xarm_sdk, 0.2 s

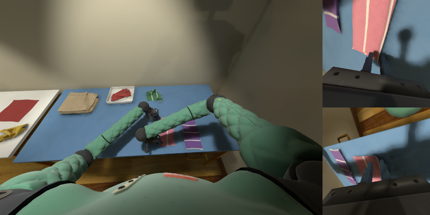R 436 -9 825, 0 -53 -85, 0 85 -53, 20. L 667 -10 826, -1 -53 -85, 1 85 -53, 20. Base. Camera 139 -4 1667, 61 -4 -79, -6 -100 0
right.set_servo_cartesian([436.2, -9.0, 825.2, -147.9, -0.1, 179.7])
right.set_gripper_position(158)
left.set_servo_cartesian([667.3, -10.4, 825.8, -147.9, -0.1, 179.4])
left.set_gripper_position(156)
base.move(0.0, 0.0, 0.0)

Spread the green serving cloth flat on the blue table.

right.set_servo_cartesian([436.4, 11.3, 830.0, -147.9, -0.1, 179.6])
left.set_servo_cartesian([667.4, 9.9, 830.5, -147.9, -0.1, 179.4])
base.move(0.0, -0.1, 0.0)
